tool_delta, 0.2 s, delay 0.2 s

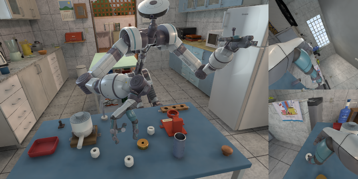R -61 461 477, 15 81 -57, -97 2 -23, 37, tips 22 18 153, 21 98 154, 8 54 93. L 531 126 816, -86 -17 -49, -50 8 86, 119, tips 21 13 152, 30 -130 154, 6 -130 154. Camera 1388, -2 44 90, 100 5 0

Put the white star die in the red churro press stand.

R480501539496496502501t500500500i500500500m500500500 L500500500
